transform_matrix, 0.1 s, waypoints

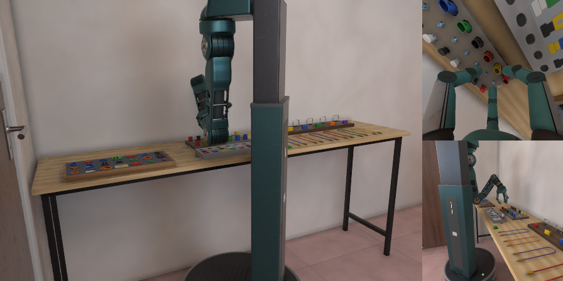R 212 -275 104, 10 -18 -98, 45 89 -11, 45, tips 0 -31 152, 27 15 152, -27 16 152. Base. Camera -294 1246 426, 30 -92 -24, -95 -31 -3
matrix: -0.887 0.451 0.100 0.212 0.431 0.885 -0.176 -0.275 -0.168 -0.113 -0.979 0.104; gripper: 0.045; thumb: 0.000 -0.031 0.152; index: 0.027 0.015 0.152; middle: -0.027 0.016 0.152
base: 0.000 0.000 0.000

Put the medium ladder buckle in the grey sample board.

matrix: -0.624 0.781 0.027 0.117 0.757 0.613 -0.228 -0.309 -0.194 -0.122 -0.973 0.103; gripper: 0.046; index: 0.027 0.016 0.152; middle: -0.027 0.015 0.153
